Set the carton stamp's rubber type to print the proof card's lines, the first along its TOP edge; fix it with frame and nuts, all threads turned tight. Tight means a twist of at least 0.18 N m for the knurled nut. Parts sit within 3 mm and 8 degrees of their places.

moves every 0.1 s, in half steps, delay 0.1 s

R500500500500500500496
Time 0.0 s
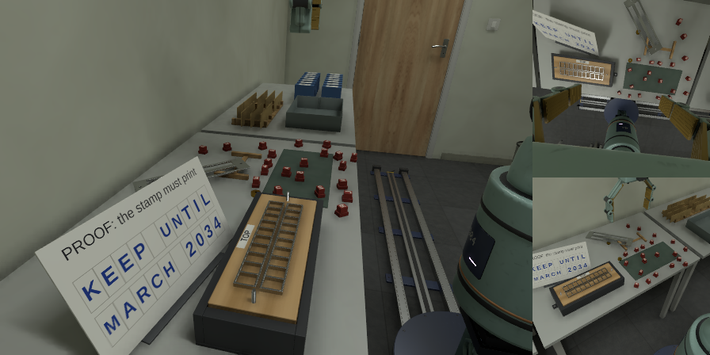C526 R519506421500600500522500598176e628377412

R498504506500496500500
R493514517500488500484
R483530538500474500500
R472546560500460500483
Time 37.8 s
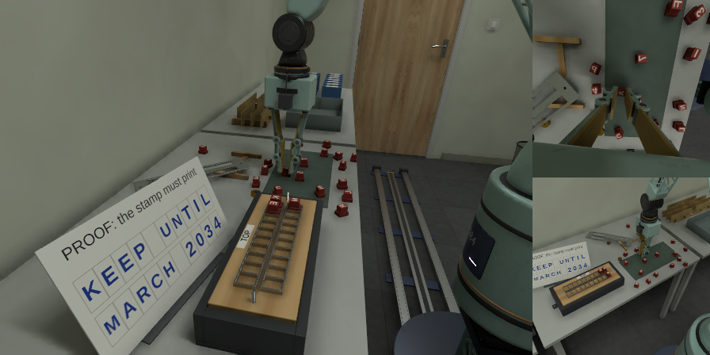C526 R517593464500600500595500470018e570405444

R500456461
R497454424500498500500
R497454392501496498500
R494460377498496499500
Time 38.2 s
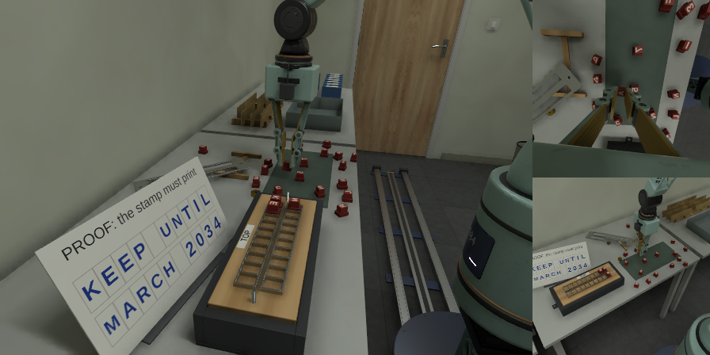C526 R517585456500600500595500470018e576400437

R494464371496496499500
R495462369494494500500
R495462369494494500500
R496462372
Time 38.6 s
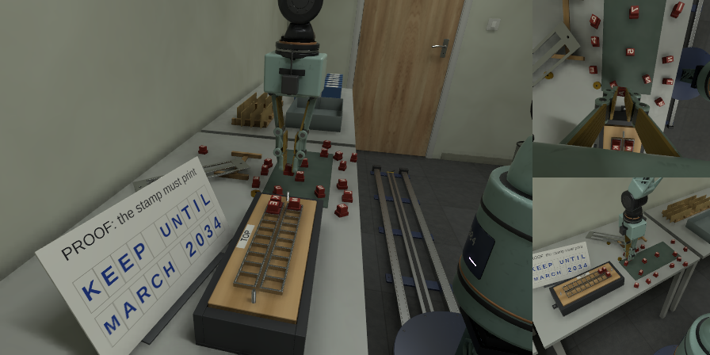C526 R516576429499600502596501473018e582394419

R495462369494496498500
R496462372
R496472383492496499500
R497484398492496499500
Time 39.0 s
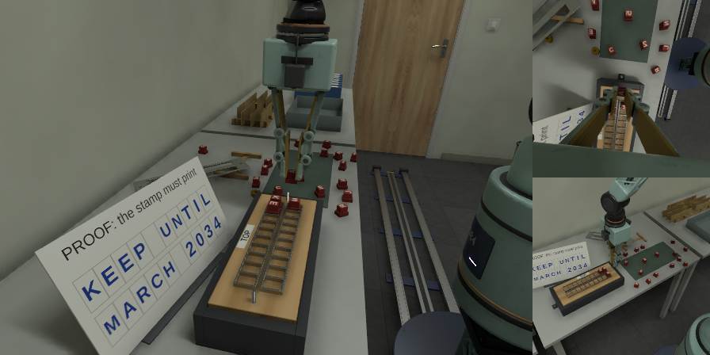C526 R515568401500600503597501476018e588390404

R496514432
R499540465
R497546490
R499534497
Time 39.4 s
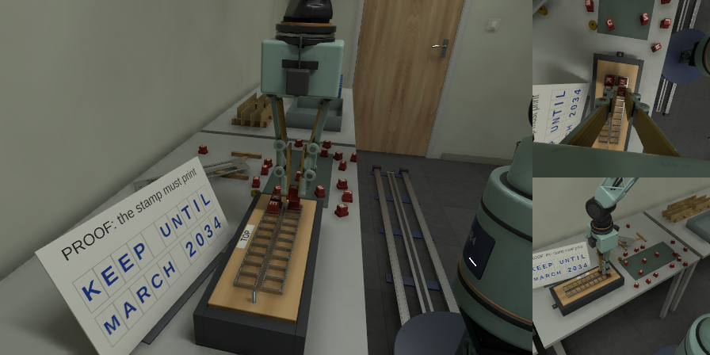C526 R514569385500600501597500478018e586392397

R500518500
R500510500
hold
hold
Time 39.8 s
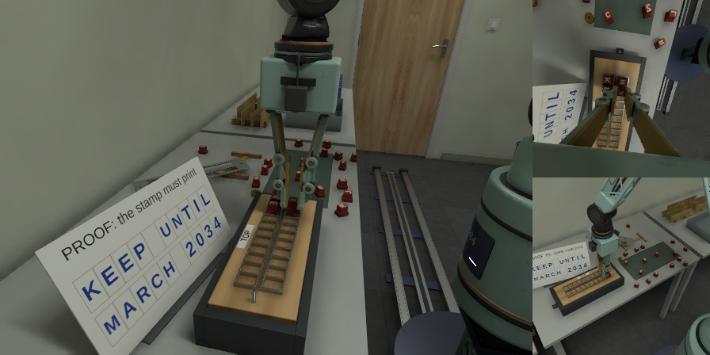C526 R514574385500600499597500478018e582394397

hold
R500502500
R500504500
R500506500
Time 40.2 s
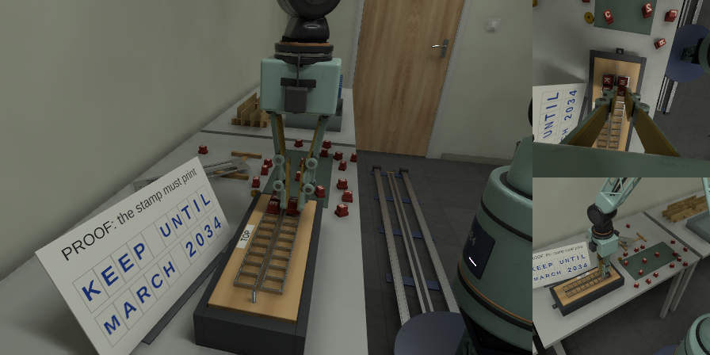C526 R514575385500600499597500478018e582394397

R500508500
R500510500
R499510502
R500508500
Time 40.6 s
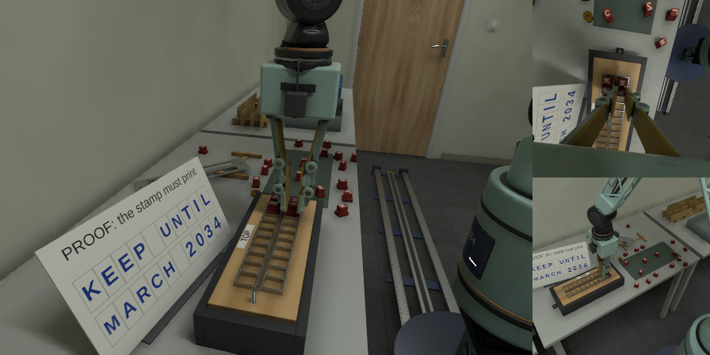C526 R514577385500600499597500478018e581395397

R500504500
hold
hold
R500500500500498500510
R500500500500498500506
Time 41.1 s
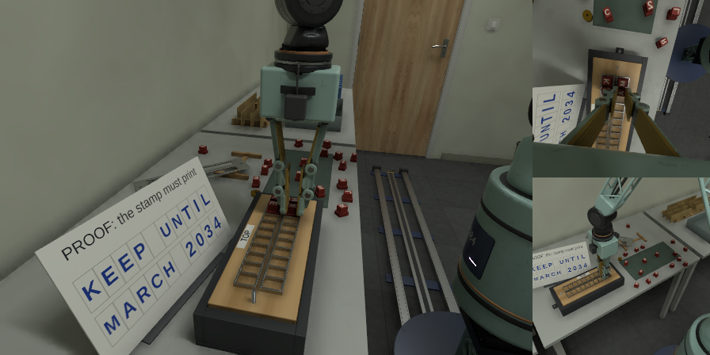C526 R514577385500600499598500478018e580395397

hold
hold
hold
hold
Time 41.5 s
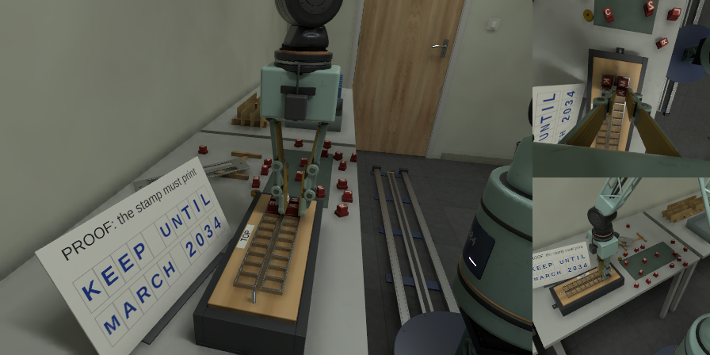C526 R514577385500600499598500478024e580395397

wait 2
R500486500
R499470504500498500500
R492460527500480500500
R483464555500460500500
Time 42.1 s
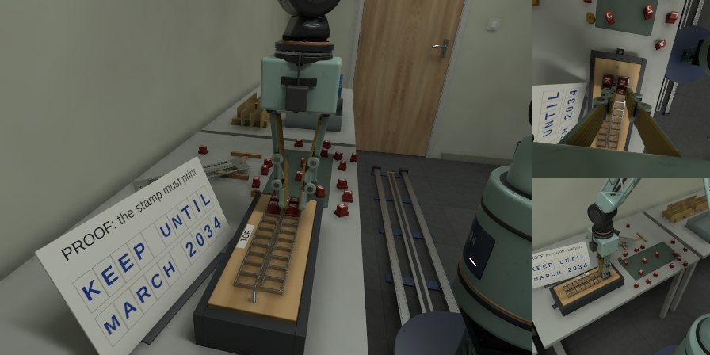C526 R514573386500600499598500481024e582394397

R477486575500446500500
R477508581500440500500
R474522584502438501500
R473520586504436501500
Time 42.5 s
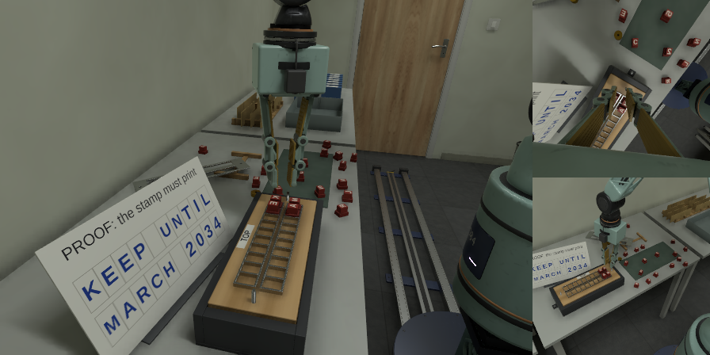C526 R509571402500600498598500522024e583393406

R473520586504436501500
R473520586504436501503
R474522589504436501500
R474522589504436501500
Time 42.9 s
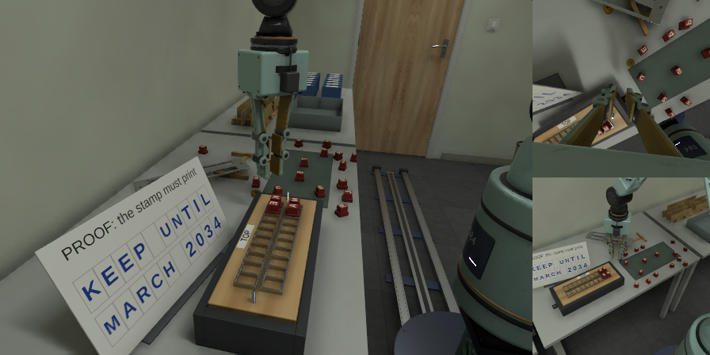C526 R503575421500600498575501566026e576397415

R472522588504434501500
R471522590506432502500
R473524586506436502500
R480524574504448501500
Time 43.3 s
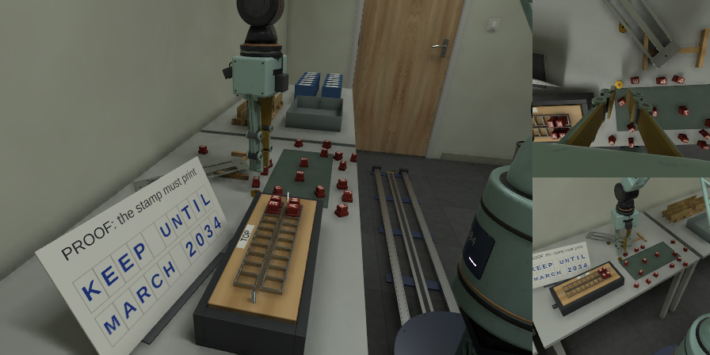C526 R497580440501600498534501594027e569402426

R483526554504460501500
R492528527504478501500
R497526507
R500518500
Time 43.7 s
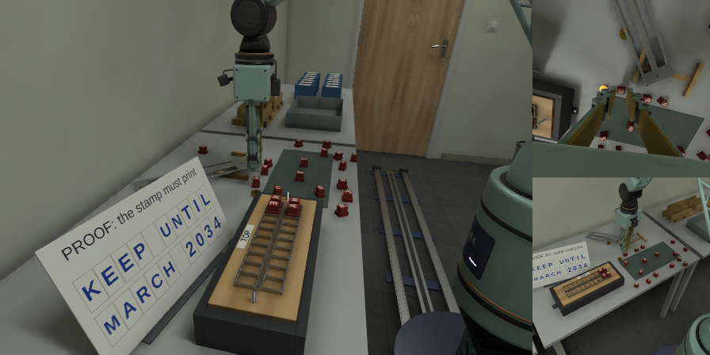C526 R495585450501600498510501599027e564407434

R500508500
hold
hold
R500502500
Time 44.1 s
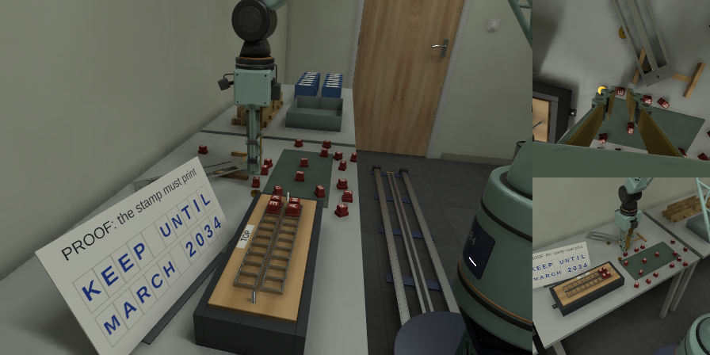C526 R495587450501600500510500599027e563408433

hold
hold
R501516496
R503530497
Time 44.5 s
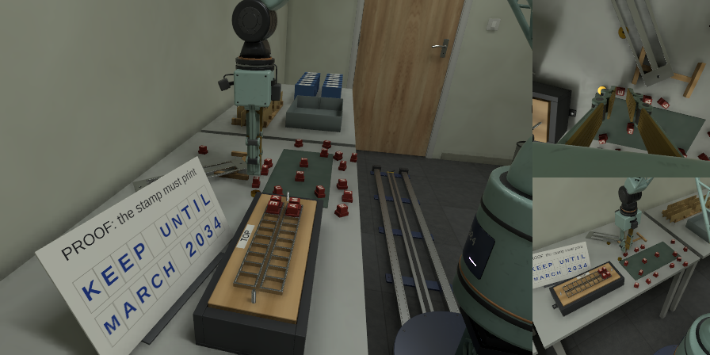C526 R495587450500600500511500599027e563408433

R501534498
R503524499
R500514500
R500504500
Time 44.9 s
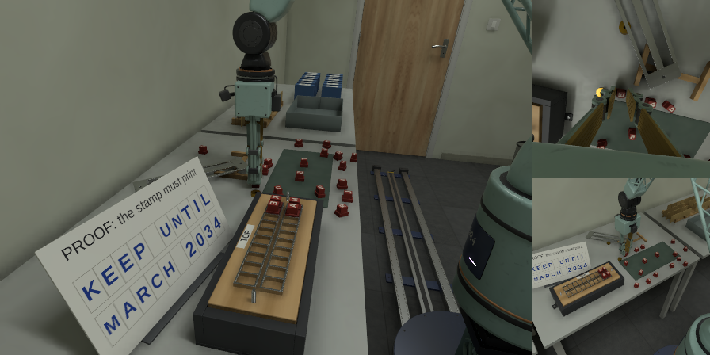C526 R495594449501600500511500599027e559411434

hold
R500498500499500502485
R500500500
R500500500500500500500
